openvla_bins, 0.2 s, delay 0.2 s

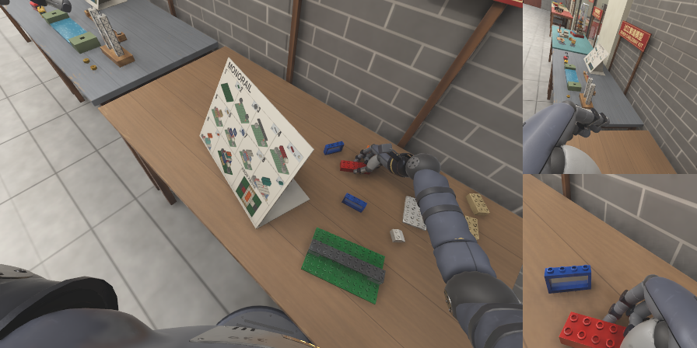R 316 -27 823, -49 40 78, 22 -80 55, 13, tips 15 27 124, 17 67 125, 6 43 67, -10 40 59, -21 40 54. L -278 -236 309, 54 -20 82, 72 62 -32, 96, tips 15 12 123, 21 -106 124, 4 -106 125, -13 -107 122, -28 -104 102. Base. Head 13 55. Camera 680, 0 -57 -82

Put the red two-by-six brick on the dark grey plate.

125 121 106 128 129 127 0 128 127 129 127 130 129 128 129 127 127 129 128 128 128 128 128 128 128 128 128 128 255 128 128 128 128 128 128 128 128 128 128 128 128 128 128 128 128 128 128 128 128
